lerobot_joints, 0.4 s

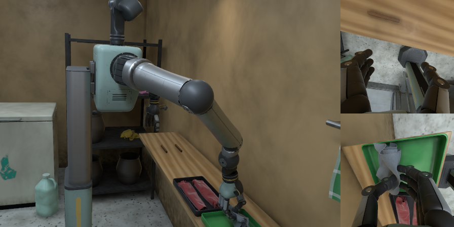R joints 82 71 -121 102 -41 -15 -62, 456 -433 71, 20 0 -98, -98 5 -20, 4, tips 0 -9 143, 23 8 145, 0 12 146, -23 9 145. L joints 99 83 -119 129 -72 -12 -128, 338 386 186, 1 -1 -100, 14 -99 1, 110, tips 0 65 145, 23 -63 147, 0 -63 147, -23 -63 147. Torso joints 930. Base. Camera -122 -1311 691, 31 92 -23, 95 -30 6
{"right_j1.pos": 81.6, "right_j2.pos": 70.8, "right_j3.pos": -121.3, "right_j4.pos": 101.6, "right_j5.pos": -41.0, "right_j6.pos": -15.2, "right_j7.pos": -61.5, "right_grip.pos": 3, "right_thumb_x.pos": 0.0, "right_thumb_y.pos": -9.3, "right_thumb_z.pos": 142.7, "right_index_x.pos": 23.0, "right_index_y.pos": 8.2, "right_index_z.pos": 145.0, "right_middle_x.pos": 0.0, "right_middle_y.pos": 12.0, "right_middle_z.pos": 146.3, "right_ring_x.pos": -23.0, "right_ring_y.pos": 8.7, "right_ring_z.pos": 145.3, "left_j1.pos": 98.7, "left_j2.pos": 82.8, "left_j3.pos": -119.4, "left_j4.pos": 128.8, "left_j5.pos": -72.0, "left_j6.pos": -11.9, "left_j7.pos": -128.2, "left_grip.pos": 88, "left_thumb_x.pos": 0.0, "left_thumb_y.pos": 65.2, "left_thumb_z.pos": 145.3, "left_index_x.pos": 23.0, "left_index_y.pos": -62.6, "left_index_z.pos": 147.0, "left_middle_x.pos": 0.0, "left_middle_y.pos": -62.9, "left_middle_z.pos": 147.2, "left_ring_x.pos": -23.0, "left_ring_y.pos": -62.8, "left_ring_z.pos": 147.1, "t1.pos": 930.4, "forward.pos": 0.0, "left.pos": 0.0, "turn_left.pos": 0.0}

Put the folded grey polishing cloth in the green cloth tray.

{"right_j1.pos": 76.7, "right_j2.pos": 73.4, "right_j3.pos": -122.3, "right_j4.pos": 103.9, "right_j5.pos": -30.8, "right_j6.pos": -19.9, "right_j7.pos": -66.0, "right_grip.pos": 0, "right_thumb_x.pos": 0.0, "right_thumb_y.pos": -4.8, "right_thumb_z.pos": 140.9, "right_index_x.pos": 23.0, "right_index_y.pos": 7.4, "right_index_z.pos": 144.5, "right_middle_x.pos": 0.0, "right_middle_y.pos": 6.9, "right_middle_z.pos": 144.6, "right_ring_x.pos": -23.0, "right_ring_y.pos": 8.3, "right_ring_z.pos": 144.4, "left_j1.pos": 98.7, "left_j2.pos": 82.7, "left_j3.pos": -119.4, "left_j4.pos": 128.7, "left_j5.pos": -71.9, "left_j6.pos": -12.0, "left_j7.pos": -128.3, "left_grip.pos": 87, "left_thumb_x.pos": 0.0, "left_thumb_y.pos": 65.1, "left_thumb_z.pos": 145.4, "left_index_x.pos": 23.0, "left_index_y.pos": -63.0, "left_index_z.pos": 146.9, "left_middle_x.pos": 0.0, "left_middle_y.pos": -63.3, "left_middle_z.pos": 147.1, "left_ring_x.pos": -23.0, "left_ring_y.pos": -63.2, "left_ring_z.pos": 147.0, "t1.pos": 930.8, "forward.pos": 0.0, "left.pos": 0.2, "turn_left.pos": 0.0}
